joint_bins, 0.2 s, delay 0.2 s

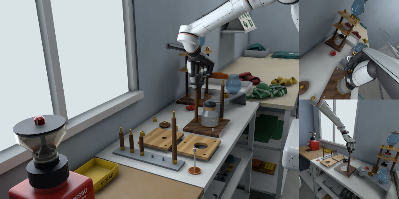R joints 3 22 96 -63 79 86, 627 -166 214, 2 0 -100, -6 -100 0, 7, tips 21 52 176, 34 79 178, 8 80 178, -14 61 80, -31 60 72. Torso joints 531. Base. Camera 121 1099 593, 50 -81 -31, -86 -51 -5

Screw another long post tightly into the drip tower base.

135 155 85 121 193 142 0 128 128 128 128 128 128 128 128 128 128 128 128 128 128 128 128 128 128 128
